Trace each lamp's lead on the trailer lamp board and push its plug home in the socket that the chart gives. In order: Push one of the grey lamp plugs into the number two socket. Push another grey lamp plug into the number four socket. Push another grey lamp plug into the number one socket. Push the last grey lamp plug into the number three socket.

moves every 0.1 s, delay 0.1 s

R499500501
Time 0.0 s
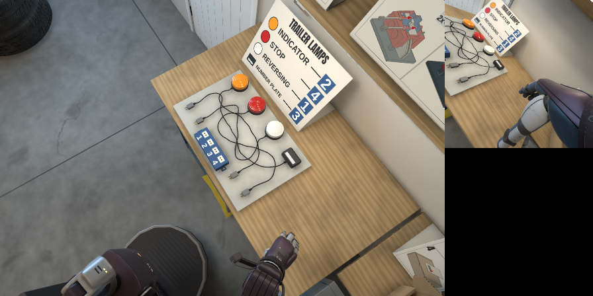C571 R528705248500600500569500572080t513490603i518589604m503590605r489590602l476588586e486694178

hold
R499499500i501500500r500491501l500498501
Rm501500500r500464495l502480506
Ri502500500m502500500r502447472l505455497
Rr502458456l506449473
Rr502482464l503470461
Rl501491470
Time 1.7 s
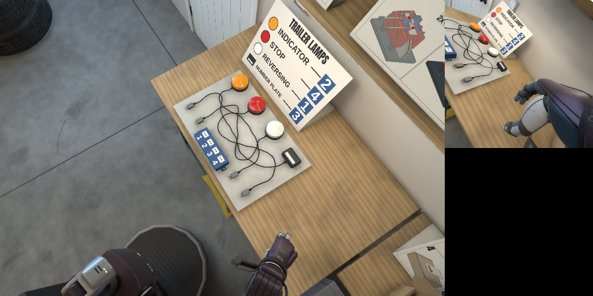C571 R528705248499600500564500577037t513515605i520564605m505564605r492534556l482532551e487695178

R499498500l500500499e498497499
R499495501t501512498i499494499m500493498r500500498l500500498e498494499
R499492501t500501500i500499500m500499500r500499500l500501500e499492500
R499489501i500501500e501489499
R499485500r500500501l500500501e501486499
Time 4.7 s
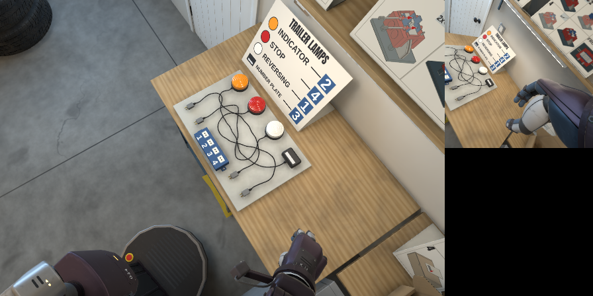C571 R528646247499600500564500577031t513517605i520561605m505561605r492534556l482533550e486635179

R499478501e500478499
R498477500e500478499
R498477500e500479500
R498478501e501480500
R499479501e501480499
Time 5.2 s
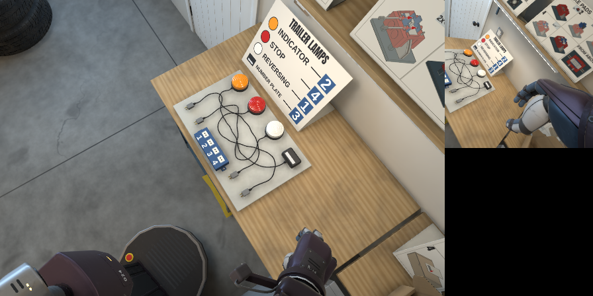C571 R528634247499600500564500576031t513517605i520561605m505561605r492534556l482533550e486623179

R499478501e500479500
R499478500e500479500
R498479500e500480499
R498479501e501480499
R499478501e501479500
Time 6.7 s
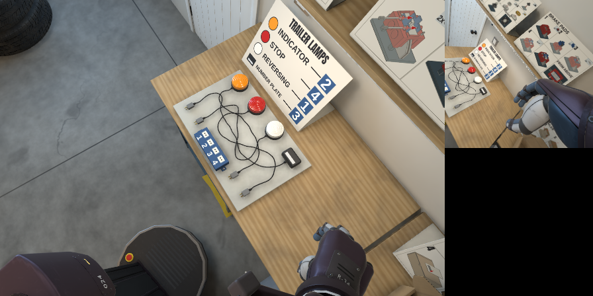C571 R528607247499600500564500576031t513517605i520561605m505561605r492534556l482533550e486596178

hold
hold
hold
hold
B505505501
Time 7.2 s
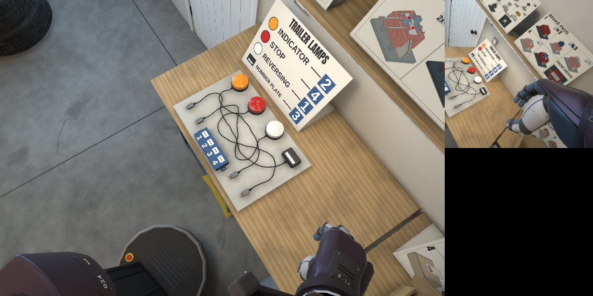C571 R528606248499600500564500576031t513517605i520561605m505561605r492534556l482533550e486596178

B514513503
B524523504
B532531506
R500501510 B538537507
B542541508
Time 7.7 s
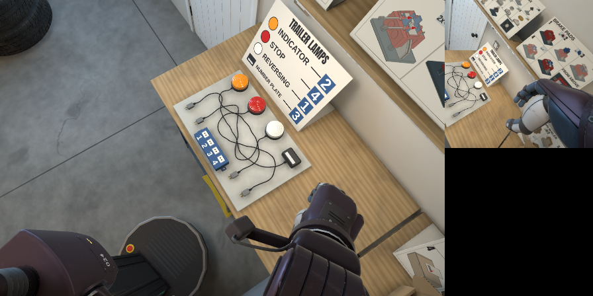C571 R527606269499600500563501578031t513517605i520561605m505561605r492534556l482533550e487595199

B544543508
B543542508
B541540508
B537536507
B530529506
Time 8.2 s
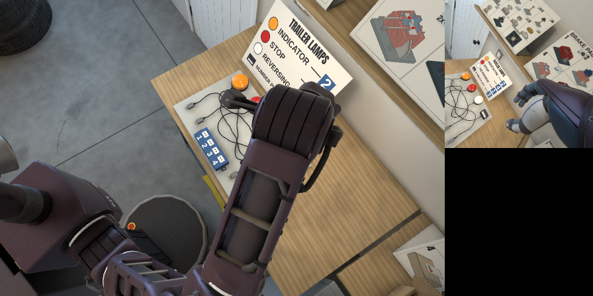C571 R525607305499600500561501579031t513517605i520561605m505561605r492534556l482533550e487596233

B522521504
B513512502
hold
hold
hold
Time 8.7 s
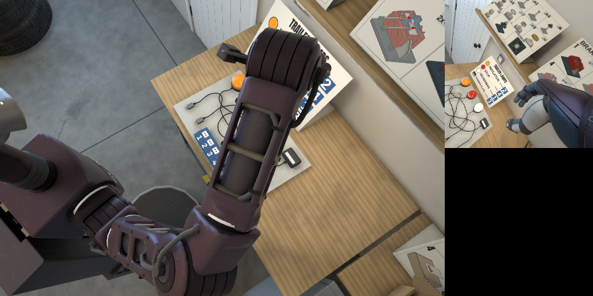C571 R524606314499600500560500580031t513517605i520561605m505561605r492534556l482533550e486596242

hold
hold
hold
hold
hold
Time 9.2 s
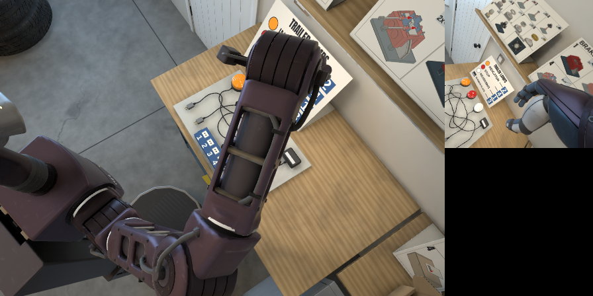C571 R524606315499600500560501580031t513517605i520561605m505561605r492534556l482533550e486596243

hold
R498500502
R498503505499498500500
R499508509498496500500
R500514512497495500500
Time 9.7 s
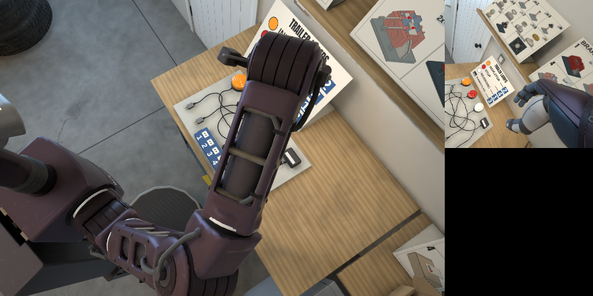C571 R524608316499600499558502581031t513517605i520561605m505561605r492534556l482533550e487596244

R500519515496493500500e512509511
R500524518495490501500e515512514
R501529521495488501500e516514517
R500534524495487502500e517516518
R498540525494486502500e519520520
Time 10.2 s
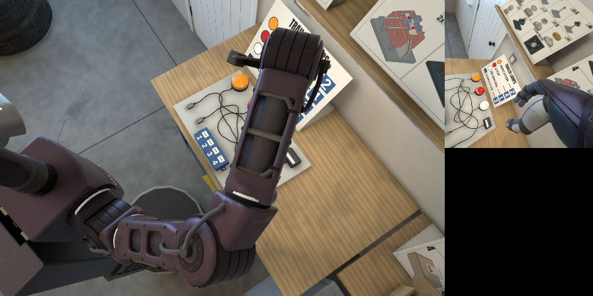C571 R525622325498599490542510590031t513517605i520561605m505561605r492534556l482533550e494602251

R498544525494484502500e520524520
R497548524495483503500e520528520
R496552523496483504500e520532519
R494555521497482505500e520537518
R493558518497482506500e519540517
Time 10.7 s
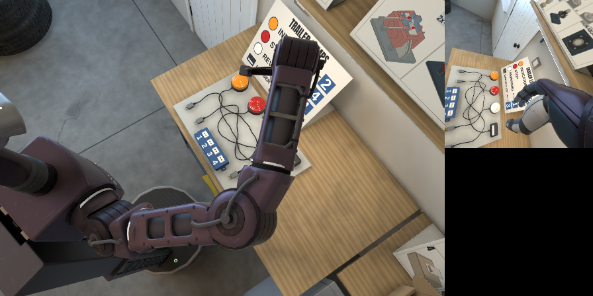C571 R524647337497598480512520597031t513517605i520561605m505561605r492534556l482533550e505617262

R492561516498482506500e517544515
R490562513500482506500e515547512
R489564508501483507500e513549509
R489563503501485508500e509549503
R488563500502486508500e506550500
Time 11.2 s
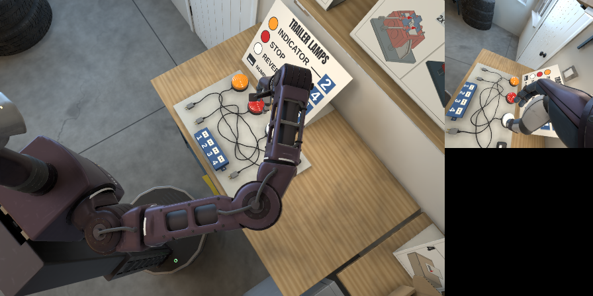C571 R520680343491597477479521596031t513517605i520561605m505561605r492534556l482533550e512641268

R487562497503487507500
R487561493504488507500
R488558489504490506500e498552490
R488557485504492506500e495555487
R489554482503494505500e493546484
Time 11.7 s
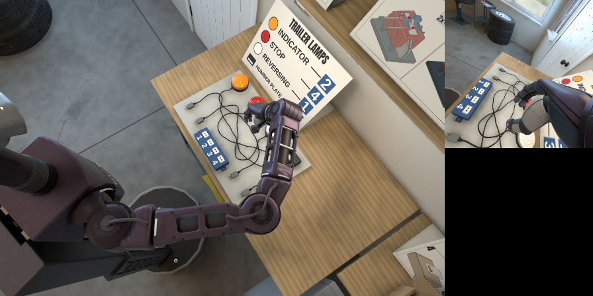C571 R514711339484597481459511590032t513517605i520561605m505561605r492534556l482533550e512666265

R488551480503494505500e492538484
R489546479503495504500e490536482
R490542478503496503500e489532481
R491538477503497502500e489527480
R491535477502498502500e489523481
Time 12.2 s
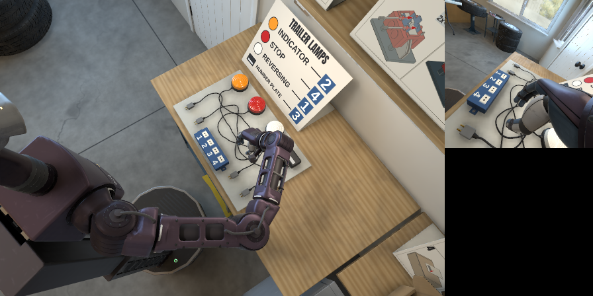C571 R509735328479597485451503587032t513517605i520561605m505561605r492534556l482533550e507684255

R492530478501498501500e490519482
R493525480501499501500e491516484
R494521482501499500500e492513486
R495517485e493509489
R496512489500499500500e495507492
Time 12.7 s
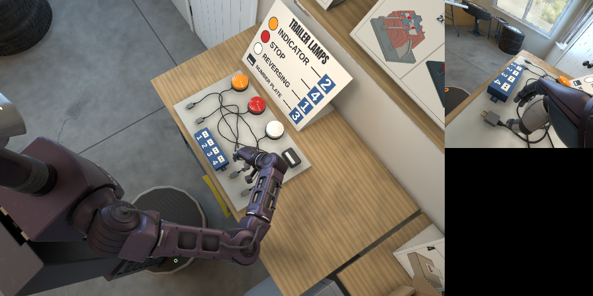C571 R506748318478597487449500586032t513517605i520561605m505561605r492534556l482533550e502691248

R497508492e496505494
hold
R499501499
hold
hold
hold
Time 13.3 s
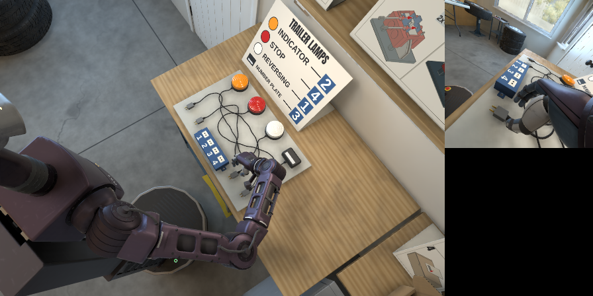C571 R506750316478597486448500586032t513517605i520561605m505561605r492534556l482533550e501693246

hold
hold
R498499500
hold
R498499500
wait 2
R494510496500501500500
R490519493500502500500
R491520493
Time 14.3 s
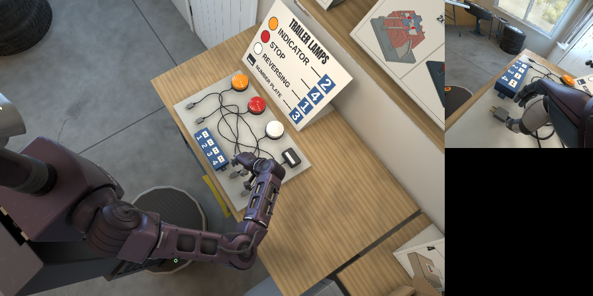C571 R504753315478596486449500586032t513517605i520561605m505561605r492534556l482533550e500694245

R494515496
R496509499
hold
Rm500501500
R499500500
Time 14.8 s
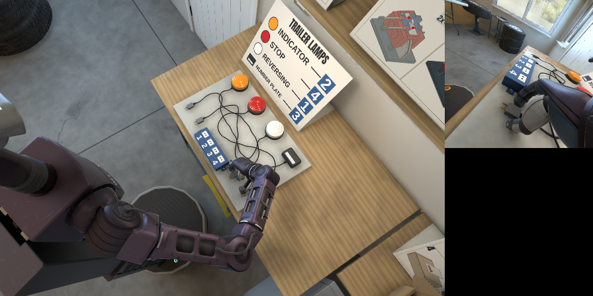C571 R502758314477597487450500587031t513517605i520561605m505561605r492534556l482533550e498696244

hold
Rt500506500i500495500m500496501
hold
Rt500506500i500495500m500495500
Rt500505500i500495500m500494500
Rt500504500i500495500m500494500
Ri500495500m500495500
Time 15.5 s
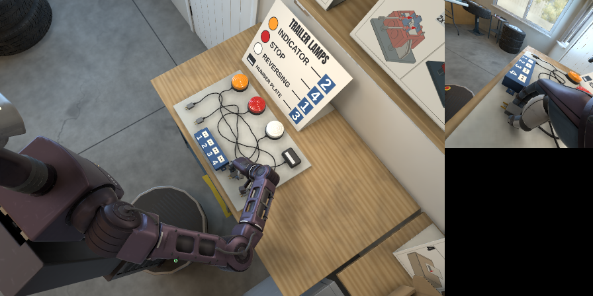C571 R502758314477597487450500587018t513524605i520554606m505554606r492534556l482533550e498696244

R499500500t500507498i500497499m500498499
Rt502519493i499493497m500494496r500500498l500500498
Rt503528488i498488495m499489494l501500498
Rt503525489r500500497l501500498
Rt502519493i498490496m499490496l501500498
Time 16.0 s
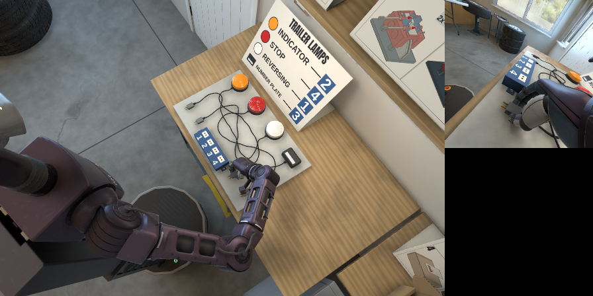C571 R502758313477597487450500587014t513527604i520554605m505554605r492534554l482533548e498696244

Rr500500498
Rr500500498l500500498
Rr500500498l500500498
R499495500502500498500
R497486499504500494500r500500498l500501498
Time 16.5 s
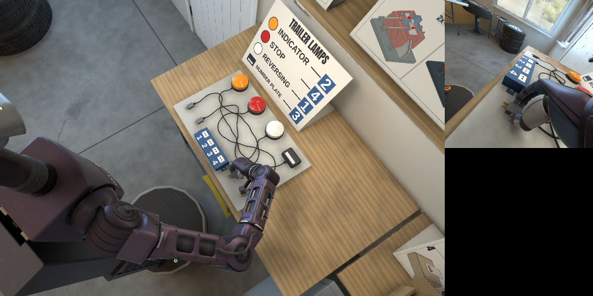C571 R502758314478597488450500586015t513526604i519554605m505554605r492533551l482533546e498695244

R495479498506500490500
R491476498507500488500
R487478500508500486500t501519493r500501499l500501499
R482481503509500485500
R479484505510500485500
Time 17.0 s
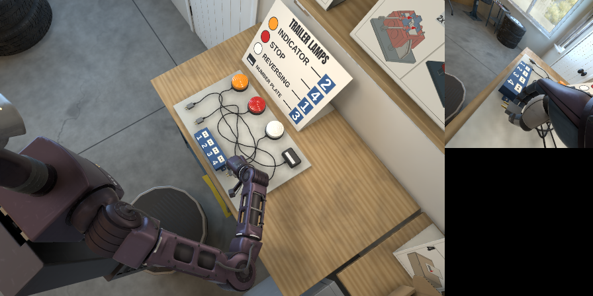C571 R498747314501600500450501587015t513526604i519554605m505554605r492534549l482535544e499688232

R478486505510499485500r500501499l500501499
R478486504510499485500
R478486505510499485500
R480488507510500485500
R480490509510500484500r499501499
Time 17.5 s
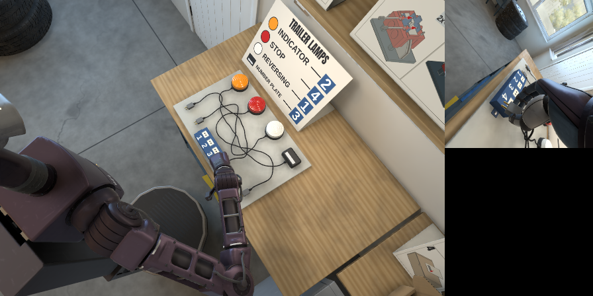C571 R488740317528594517449499586015t512526604i519554605m505554605r492535548l482536543e497688226

R482493512510499484500
R484495515510499484500
R485497516510500484500
R485498516510500484500
R485497516510500484500i499490497
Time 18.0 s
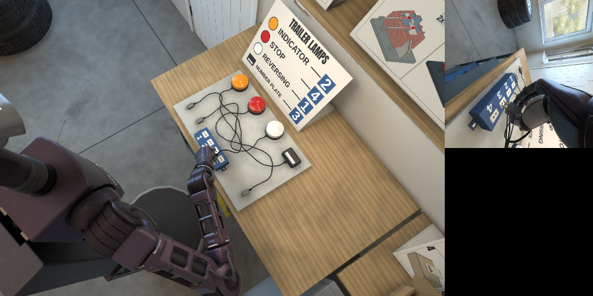C571 R481737325552579533448499586015t513526604i519554605m505554605r491536547l482536543e488701228

R485498517510500484500t502520493i499489497
R485498517509500484500t501519493i499490497
R485498517509500484500
R489500517510500484500e475521507
R494504518510500484500e476517506
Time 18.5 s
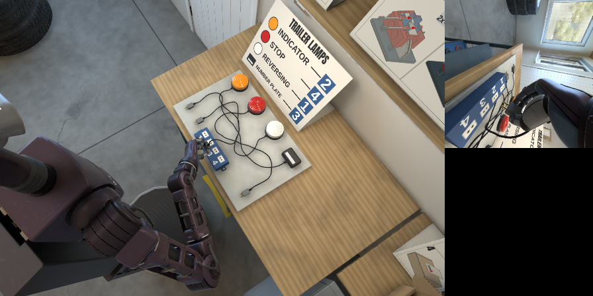C571 R475736334572554544448499586015t512526604i519554605m505554605r491536547l482536543e475714232

R499507518510500484500
R501508518509499485500t502520493i499489497
R503508516507499488500t502523491i499488496m500488495
R503507513506500490500t502521492m500489495
R501505508504500493500t502519493i499490497m500490496
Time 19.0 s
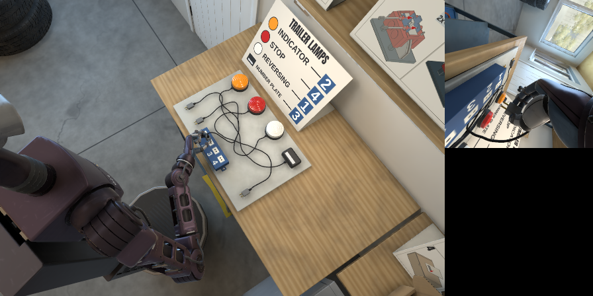C571 R476738342582529550448499585014t512526604i520553605m505554605r491536547l482536543e464721235

R500502504
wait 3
R499500501
hold
hold
R499501501
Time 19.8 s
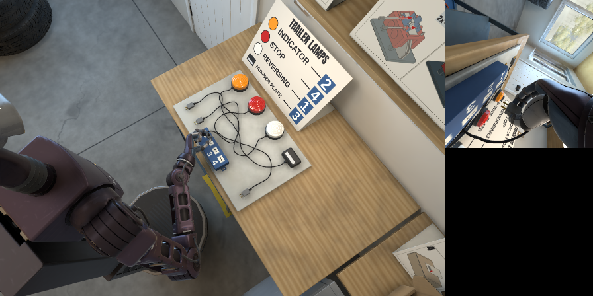C571 R476739343582526551448500585015t512526604i520553605m506554605r491536547l482536543e462722236

hold
hold
hold
R500508501501500500500
R500515501
R500516500501500501500
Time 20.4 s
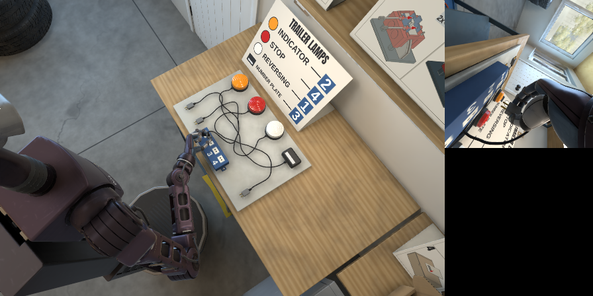C571 R477741343582526551448499585015t512526604i520553605m506554605r491536547l482536543e459723236

R499513500
R499510501
R499507501
R500505501
R499505500
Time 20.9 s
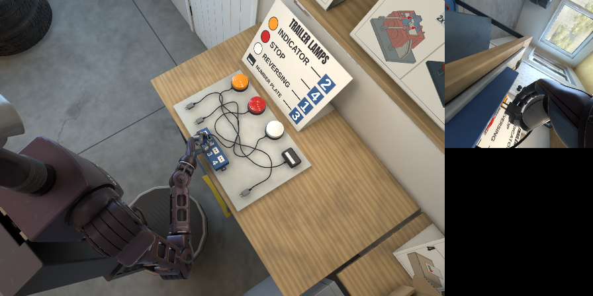C571 R477747343582526551448498585015t512526604i520553605m506554605r491536547l482536543e455724236

R499504500
Rt504522492i498489496m499489495
Rt505524490i498487495m499487494
Rt506527488i498486494m499486493
Rm499486494
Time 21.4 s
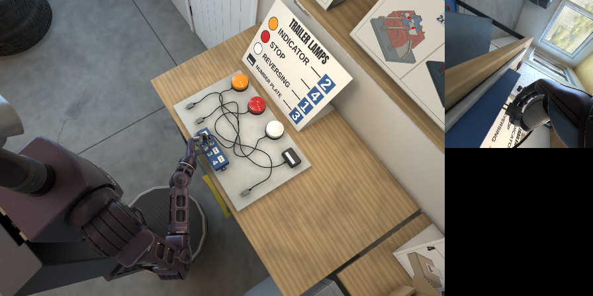C571 R476748343582526551448498585014t512526604i519553605m506553605r491536547l482536543e455724236

R500502501i499487495
R500505501502500502500
R501507502505501503500
R501508501507501504500
R500506502508500505500
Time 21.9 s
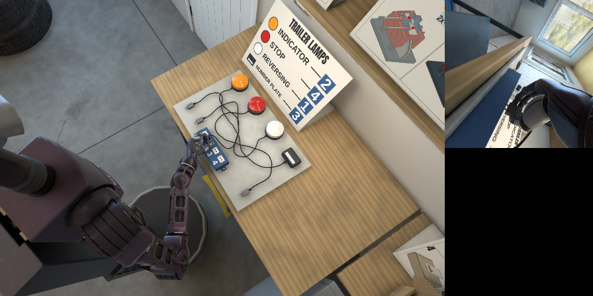C571 R477749343582525552448492585014t511526604i520552605m506554605r491536547l482536543e447726236

R501508502507499505500
R501511499504500504500t509527488m499485493
R500512498499500502500
R501508503496500499500t513526488m499484492
R501505504494500497500
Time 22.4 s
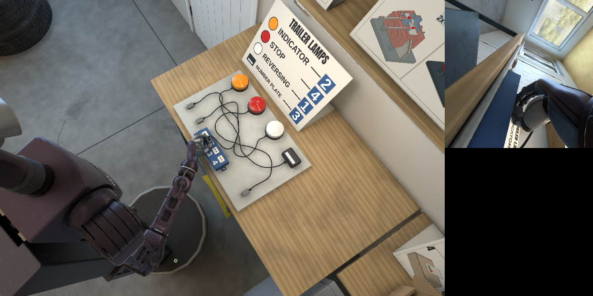C571 R476751343580525554448483584013t507527603i520551604m506554605r491536547l482536543e435727238

R501507501493500497500t514528488e548495492
R501508500e528496496
Rt507527488m498487494e510499498
hold
hold
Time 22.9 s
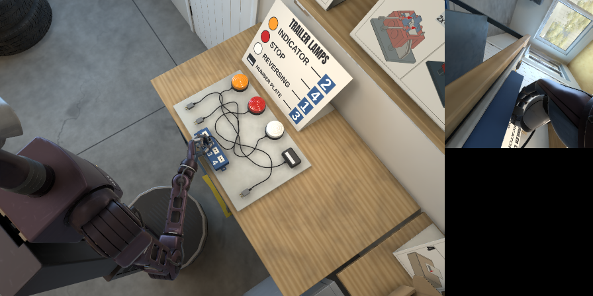C571 R476751343581525553448490585013t507526603i520552604m505554604r491536547l482536543e448726236

R501504501498500500500t507521492i498491497m500490496
R500503502497500499500t503507498i499497499m500496499
R500501502496500498500t500499500i500501500m500501500
R500500502496500498500t500497500i501503500m500503500
R500499502496500498500t500497500i501504500m500504500
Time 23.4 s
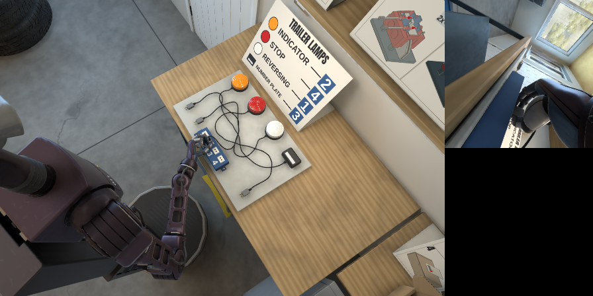C571 R476751343582525552448494585017t506524603i520553605m505555605r491536547l482536543e452725236

R499498501496500499500
R492495496495500502500m500501500
R487491491495500507500m500499500
R488488486493500511500t503498500m500499500r500499502l500499501
R493486483491500513500t504498500i500501500m501500500r500498505l500498504
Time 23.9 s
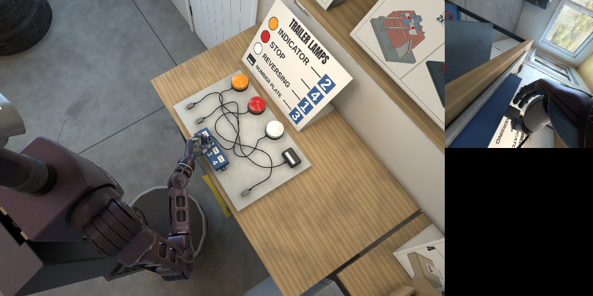C571 R473749341580534549448498586022t506522603i520557605m505557605r491536547l481536543e460722234

R501486482490500514500t505499501r500500504l501497504
R507487481490499515500i500501501r500500503l500499503
R511487481490499515500t502500501l500500503
R512487481490500516500m500501500r500500502
R513487481490500516500t501500500
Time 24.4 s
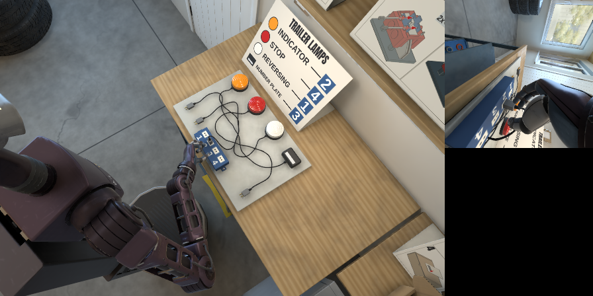C571 R475742330567561542448499585025t512520604i520558606m506558605r491534552l481533548e479710229

R514489480489500516500r500500502l501500501
R520493479489500515500
R527498479490500515500
R531500478490500516500r500500501l500500501
R532501478489500516500
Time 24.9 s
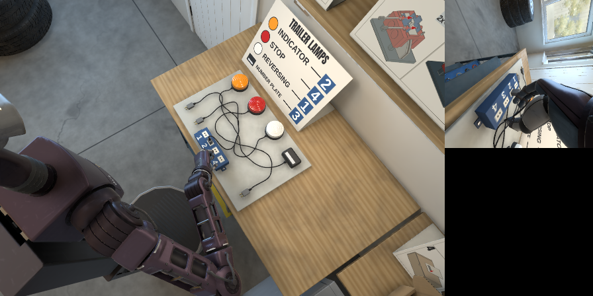C571 R485739318547583529448500585025t512520604i520558606m506558605r491534554l482533549e495688223

R533501478489500516500
R533502478490500516500r500499501
R533502478490500516500
R532502479490500516500
R530503481490500516500
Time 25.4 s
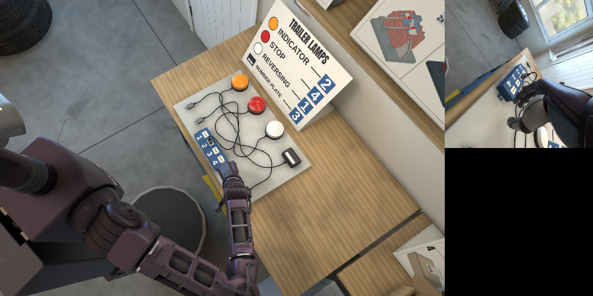C571 R501741306521597513447500585025t513520604i520558606m506558605r491534556l482533550e501672221

R527505485490500516500
R522510492490500516500
R517514498490500516500
R514516501490499514500
R512515501491499513500
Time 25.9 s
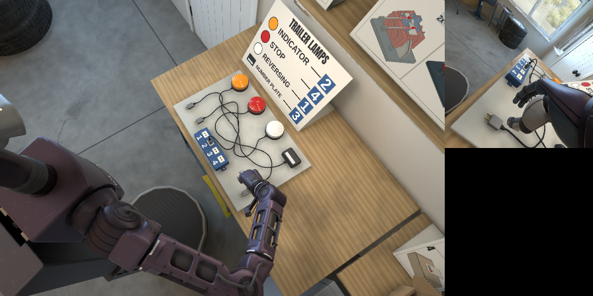C571 R513746299492600496447499585025t513520604i520558606m506558605r491533556l482533550e503680230

R509512501493500510500
R507509501494500507500
R503504500496500504500
R500501500
hold
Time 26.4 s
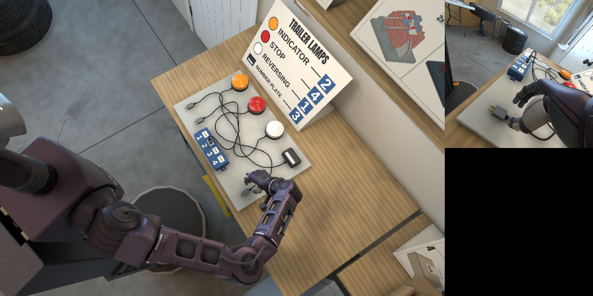C571 R516751299477596486447500585025t513520604i520558606m506558605r491533556l482533550e503685239

hold
hold
hold
R500499500
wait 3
R493509496500501500500t500497500i499504500m499503500
R488518492500502500500
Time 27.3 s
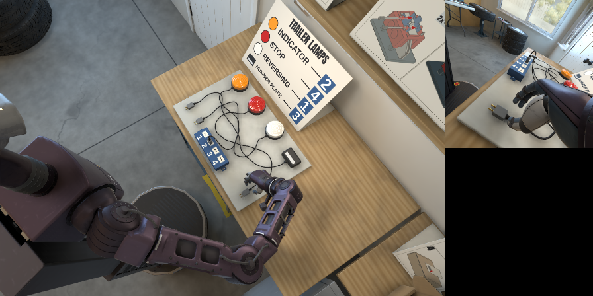C571 R517751299478597486447500585025t512520604i520558606m506559605r491533556l482533550e503685238

R488520492
R492515495
R496508499
R498503500
hold
